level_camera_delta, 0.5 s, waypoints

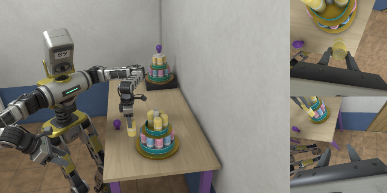R -341 613 640, 57 77 29, 45 0 -89, 51. L -112 686 961, 0 100 0, 6 0 -100, 44. Base. Camera 1707, -2 48 87, 100 5 0

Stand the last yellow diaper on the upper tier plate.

R500500500500500500500 L596400559500459501497
